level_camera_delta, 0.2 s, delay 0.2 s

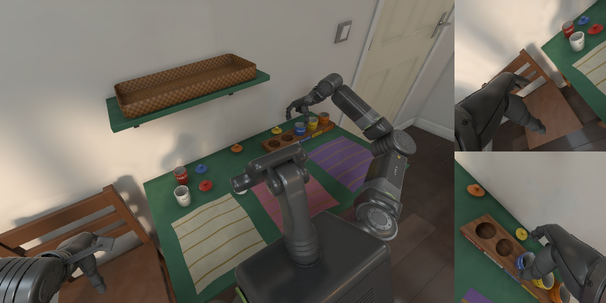R 273 550 807, 0 100 0, -64 0 77, 76, tips 15 1 124, 23 92 125, 6 92 125, -10 40 66, -21 39 59. L -356 492 189, 0 100 0, 48 0 -88, 96, tips 15 12 123, 21 -106 124, 4 -106 125, -13 -107 122, -28 -104 102. Base. Camera 1416, -7 66 75, 100 10 0

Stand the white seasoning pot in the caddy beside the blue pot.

R421496447500493500500t500500500i500500500m500500500r500500500l500500500 L500500500 B500500500
